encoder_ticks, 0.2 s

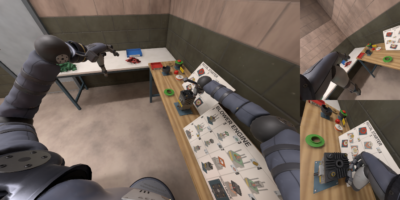R joints 74 18 -80 56 44 -62 57, 744 -149 1031, 1 0 -100, 98 -20 1, 0, tips 18 35 106, 19 56 108, 7 45 63, -10 42 56, -22 42 51. L joints 37 66 -3 128 57 -77 33, 519 330 1325, 47 -4 -88, -88 8 -47, 96, tips 15 13 123, 24 -106 124, 6 -106 126, -10 -40 66, -22 -39 60. Torso joints 844. Base. Camera 128 22 1556, 66 19 -72, 27 -96 0
2885,2256,1141,2680,2543,1342,2700,0,18,35,106,19,56,108,7,45,63,-10,42,56,-22,42,51,2466,2800,2015,3503,2693,1175,2425,96,15,13,123,24,-106,124,6,-106,126,-10,-40,66,-22,-39,60,844,0,0,2048

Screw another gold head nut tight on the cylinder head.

2886,2246,1141,2672,2530,1317,2739,0,20,53,96,22,39,96,7,45,62,-10,42,56,-21,42,51,2467,2801,2016,3504,2693,1174,2426,96,15,13,123,24,-106,124,6,-106,126,-10,-40,65,-21,-39,59,844,0,0,2048
